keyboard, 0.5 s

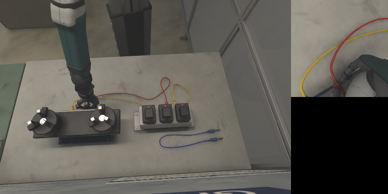R -311 797 272, -63 65 -42, 66 73 15, 8, tips 20 31 106, 18 63 108, 7 45 63. Base. Camera 844, -1 92 39, 100 1 0

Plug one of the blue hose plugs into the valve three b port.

> d42 r46 w37 k2 e4 l1 z2 thumb -1 -1 0 index -1 2 1 middle 0 -2 8
